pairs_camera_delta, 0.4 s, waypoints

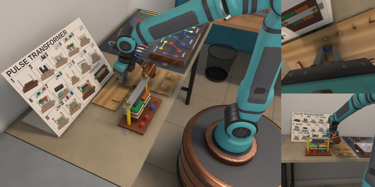R -82 -71 1074, -14 63 76, 53 -60 60, 27. Camera 726, 0 -71 -70

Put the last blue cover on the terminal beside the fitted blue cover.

position x=+0 y=+1 z=+0 rotation rx=+0.0 ry=-0.3 rz=+0.3 grip=-27
